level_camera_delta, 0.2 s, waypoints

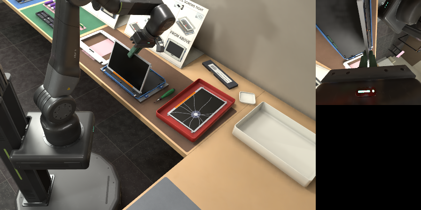R -72 758 1023, -56 83 5, -66 -41 -63, 5. Base. Camera 900, 4 72 69, 100 -5 0

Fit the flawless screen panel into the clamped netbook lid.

R500507500501500501495 B500500500
